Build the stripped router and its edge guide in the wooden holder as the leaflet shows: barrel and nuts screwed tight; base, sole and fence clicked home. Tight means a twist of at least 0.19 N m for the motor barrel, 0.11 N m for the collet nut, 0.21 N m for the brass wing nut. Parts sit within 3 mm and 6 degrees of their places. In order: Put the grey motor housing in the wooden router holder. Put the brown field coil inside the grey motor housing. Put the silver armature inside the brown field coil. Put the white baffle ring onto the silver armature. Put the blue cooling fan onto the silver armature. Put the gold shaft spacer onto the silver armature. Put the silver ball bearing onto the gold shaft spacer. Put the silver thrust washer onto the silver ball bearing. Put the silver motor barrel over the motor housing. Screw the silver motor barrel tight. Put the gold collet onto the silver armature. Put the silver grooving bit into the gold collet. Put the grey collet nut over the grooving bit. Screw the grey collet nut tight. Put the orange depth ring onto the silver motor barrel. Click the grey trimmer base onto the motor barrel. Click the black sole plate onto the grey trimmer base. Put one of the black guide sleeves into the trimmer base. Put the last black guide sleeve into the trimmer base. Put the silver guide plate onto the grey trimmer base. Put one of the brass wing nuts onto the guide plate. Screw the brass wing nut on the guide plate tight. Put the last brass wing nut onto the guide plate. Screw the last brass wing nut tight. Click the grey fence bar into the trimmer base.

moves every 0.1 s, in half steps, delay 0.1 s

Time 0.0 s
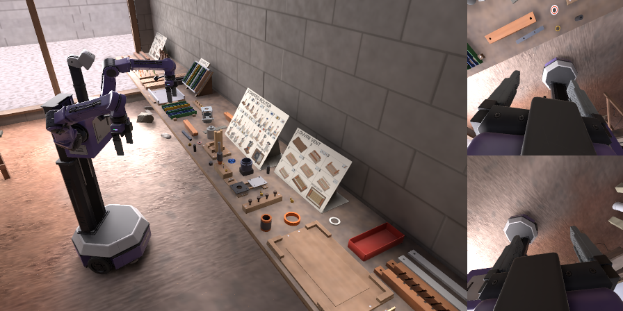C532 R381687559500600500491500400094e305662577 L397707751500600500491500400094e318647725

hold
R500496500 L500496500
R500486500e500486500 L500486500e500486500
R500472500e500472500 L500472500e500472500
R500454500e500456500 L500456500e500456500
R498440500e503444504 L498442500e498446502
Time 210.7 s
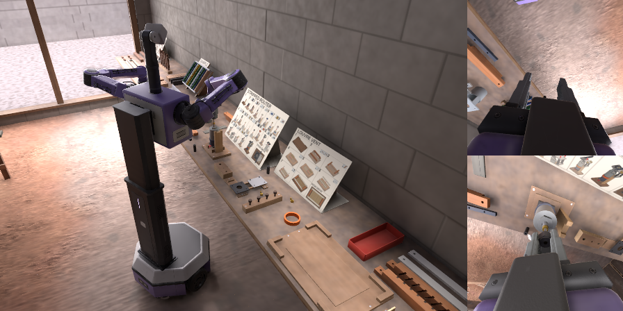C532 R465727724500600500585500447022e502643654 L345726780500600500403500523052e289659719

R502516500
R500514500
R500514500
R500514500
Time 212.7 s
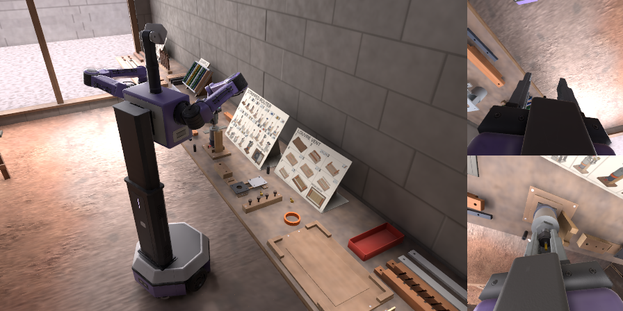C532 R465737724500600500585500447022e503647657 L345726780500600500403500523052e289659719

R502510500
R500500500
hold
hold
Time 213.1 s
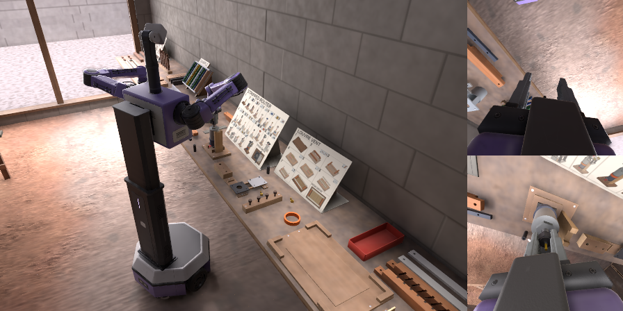C532 R465737724500600500585500447022e503647657 L345726780500600501403500523052e289659719

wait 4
R502502500
hold
R504502499
R506502499
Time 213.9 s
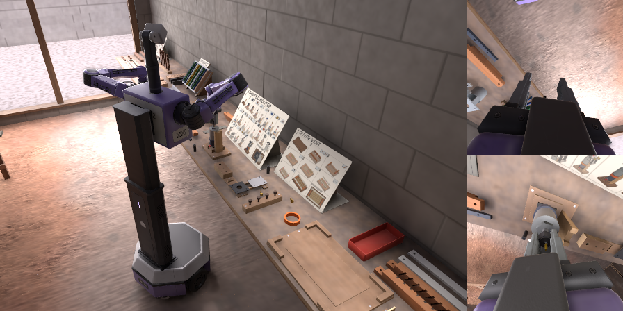C532 R465737724500600500585500447022e503647657 L345726780500600501403500523052e289659719

hold
R502504500
R496502503
R494502503
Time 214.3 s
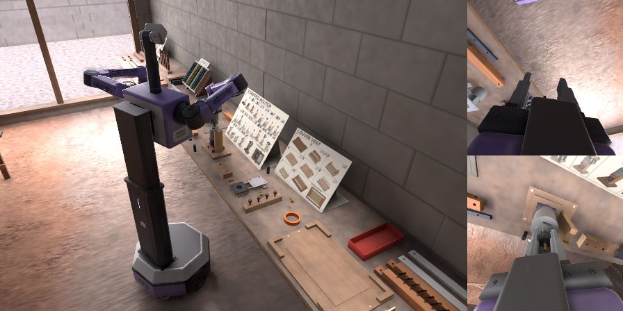C532 R465737724500600500585500447022e503648657 L345726780500600500403500523052e289659718

hold
R498502500
R501502496
R503504494
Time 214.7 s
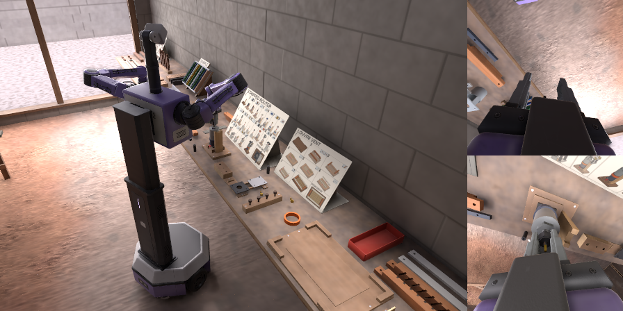C532 R465737724500600500585500447022e502648657 L345726780500600500403500523052e289659719

hold
R502506498
R502506502
R503504504
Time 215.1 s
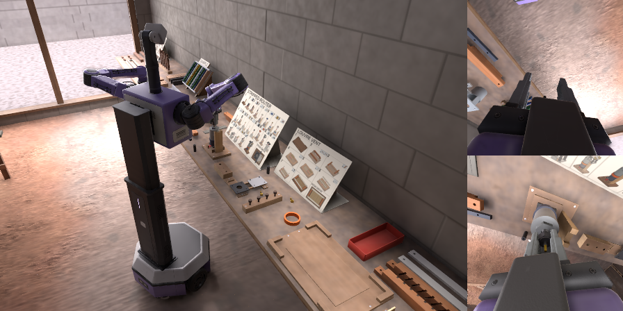C532 R465737723500600501585500447022e503648657 L345726780500600501403500523052e289659719

hold
R500504502
R498504498
R495504497
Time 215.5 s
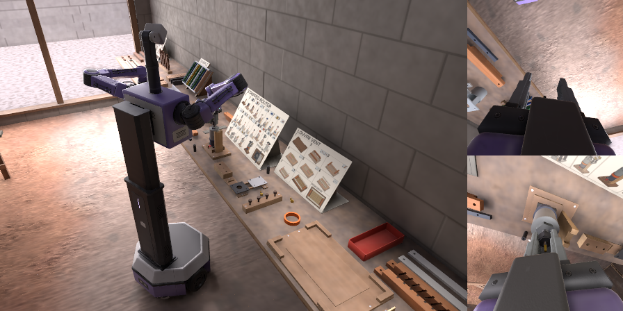C532 R465737724500600500585500447022e503648657 L345726780500600501403500523052e289659719

hold
R498504498
R500504500
R502504500
hold
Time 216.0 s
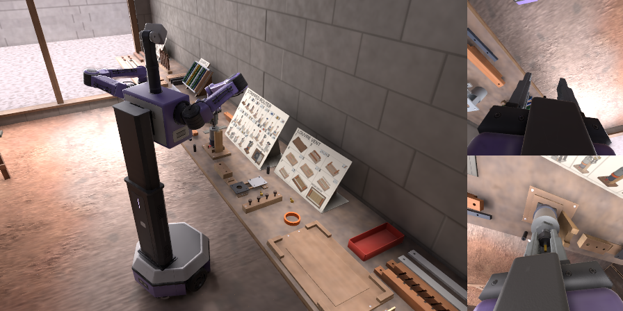C532 R465737724500600501585500447022e503648657 L345726780500600501403500523052e289659719

R502504500
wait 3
R502506500
R502508498
hold
hold
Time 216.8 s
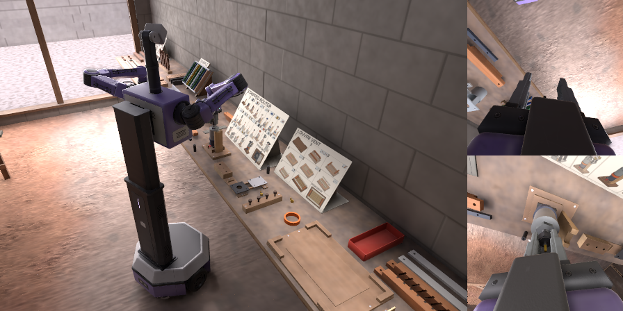C532 R465737724500600500585500447022e503648657 L345726780500600501403500523052e289659719

R502508500500534500500
R502508500498570500500
R500508500500608500500
R500508500500632500500
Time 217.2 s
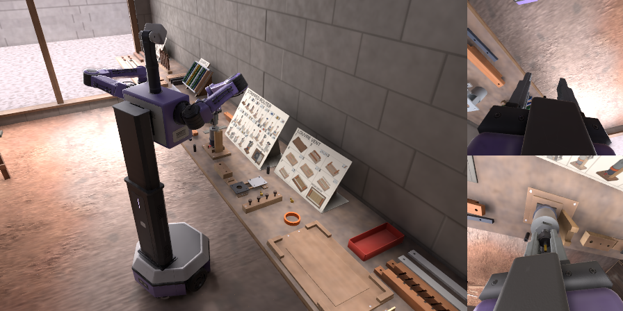C532 R465737724500600501581500441022e503648657 L345726780500600501403500523052e289659719

R500508498500648500500
R502508500500654500500
R502508500500656500500
R500508500500658500500e498500502
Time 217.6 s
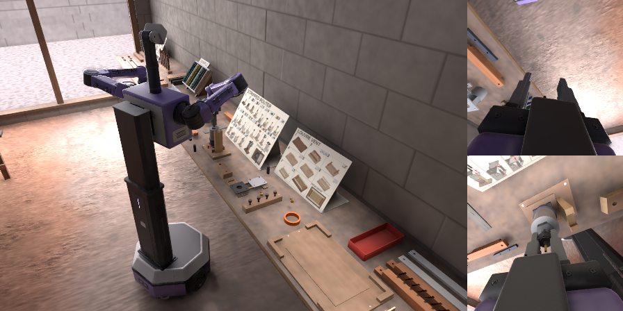C532 R465738724500600500524500403022e503648657 L345726780500600501403500523052e289659719

R500508500500658500500e498500502
R500508500500658500500e498500502
R502508500500658500500e500502500
R502508500500658500500e500502500
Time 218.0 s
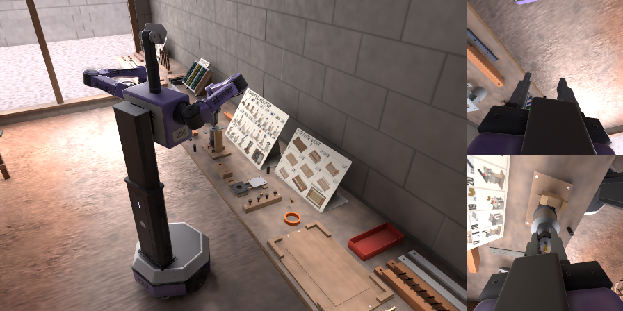C532 R465738723500600500443500418022e503648657 L345726780500600501403500523052e289659719

R502508500502658500500
R502508500502658500500
R502508502500658500500
R502508502500658500500
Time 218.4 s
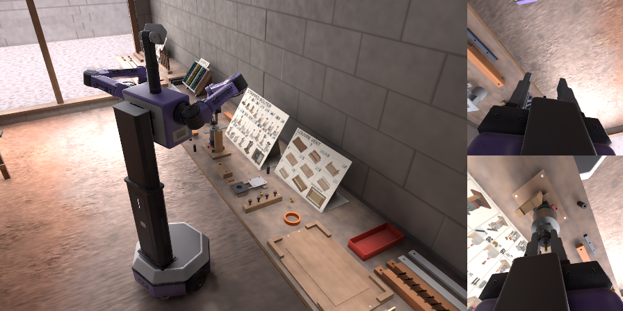C532 R465738723500600500400500500022e503648657 L345726780500600501403500523052e289659718

R502508502500658500500
R502508502500656500500
R502508500500656498500
R502508500500658498500
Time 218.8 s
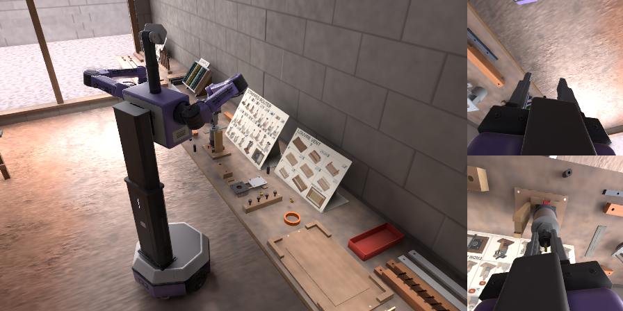C532 R465738723499600500434500575022e503649657 L345726780500600501403500523052e289659718

R502508500500658498500e498498502
R502508500500658500500e498498502
R502508500500658500500
R502508500500656500500
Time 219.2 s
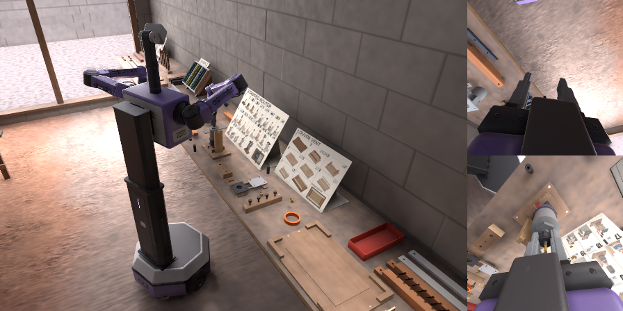C532 R465738723500600500502500600022e503649657 L345726780500600501403500523052e289659718

R502508500500644500500
R502508500500624500500
R502508500500586500500
hold
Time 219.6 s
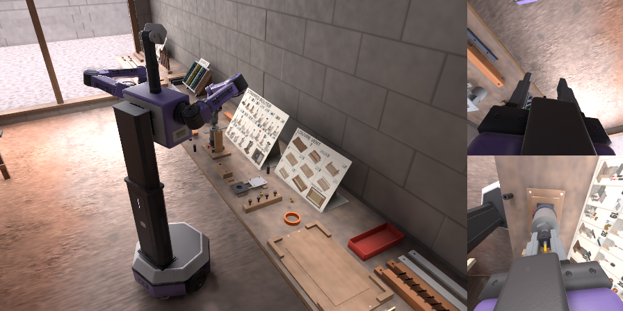C532 R465738724500600501579500561022e503649657 L345726780500600501403500523052e289659719

hold
hold
hold
hold
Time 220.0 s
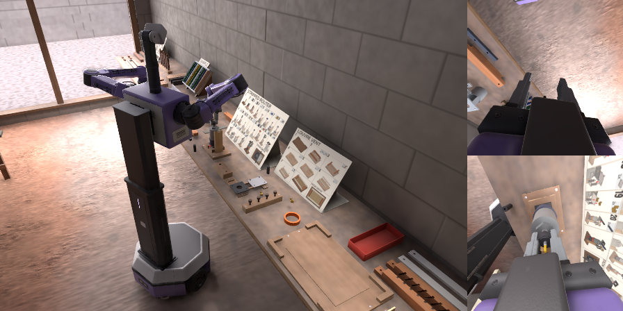C532 R465738724500600501590500543022e503649657 L345726780500600501403500523052e289659719

R502500500
hold
hold
hold
R500504500500500500515
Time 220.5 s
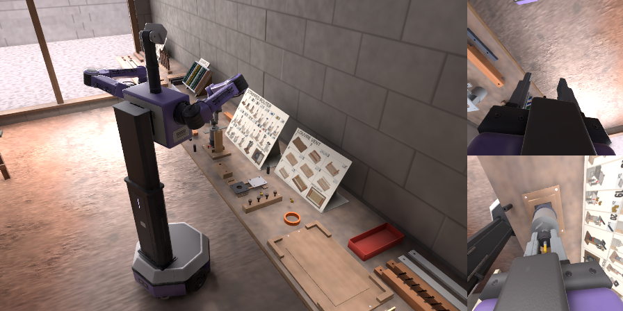C532 R465738724499600500590500543022e504649657 L345726780500600500403500523052e289659719

R502508500500496498500
R502508498500468498500
R500504500500432498500
R500500498500394500500
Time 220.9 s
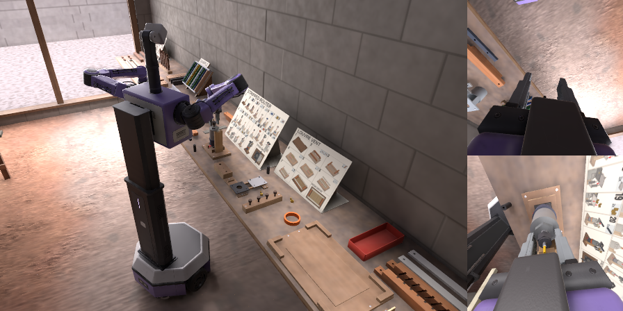C532 R465739724500600500587500550037e503649657 L345726780500600500403500523052e289659719

R500500500500370500500
R500500500500356500500
R500500500500350500500
R500498500500346500500
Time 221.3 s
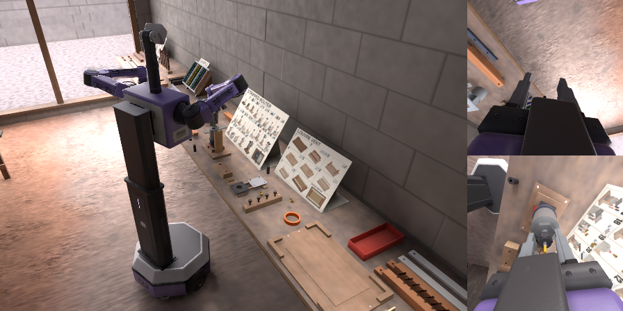C532 R465739724500600500535500594037e504649657 L345726780500600501403500523052e289659719

R500498500500346500500
R500498500500346500500
R500498500500346500500
R500500500500346500500
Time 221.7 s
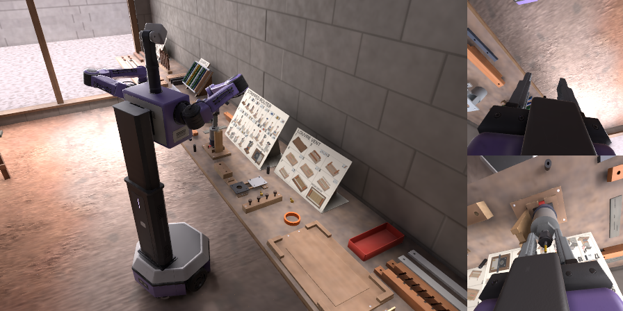C532 R465738724500600500454500589037e504649657 L345726780500600500403500523052e289659719

R500500500500344500500
R500500500500344500500
R500498500500346500500e496492501
R500498500500346500500
